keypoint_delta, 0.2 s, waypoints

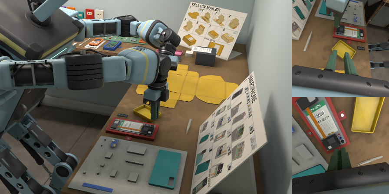R 59 604 970, 1 100 -1, 45 0 89, 8. L 77 549 1136, -21 70 -69, -95 0 30, 20. Base. Camera 676, 2 48 88, 100 -4 0

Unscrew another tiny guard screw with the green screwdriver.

R500502502514500505486500495 L500500499499499500499500500 B500500500
